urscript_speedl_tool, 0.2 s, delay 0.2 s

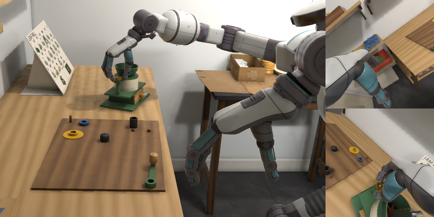R -158 521 1653, 0 100 0, -94 0 -35, 33, tips 21 31 153, 34 85 154, 9 84 155. L 146 375 652, 0 100 0, 100 0 4, 119, tips 21 13 152, 30 -130 154, 6 -130 154. Base. Camera 665, 2 37 93, 100 -5 0

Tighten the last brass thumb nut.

speedl(in_tool([0.000, 0.000, 0.000, 0.00, 0.00, 0.00]), a=5) # right
rq_move(208) # right
set_thumb([0.001, -0.005, 0.000]) # right
set_index([0.000, -0.007, 0.000]) # right
set_middle([0.000, -0.014, 0.000]) # right
speedl(in_tool([0.000, 0.000, 0.000, 0.00, 0.00, 0.00]), a=5) # left
rq_move(0) # left
set_thumb([0.000, 0.000, 0.000]) # left
set_index([0.000, 0.000, 0.000]) # left
set_middle([0.000, 0.000, 0.000]) # left
set_base([0.000, 0.000, 0.00])
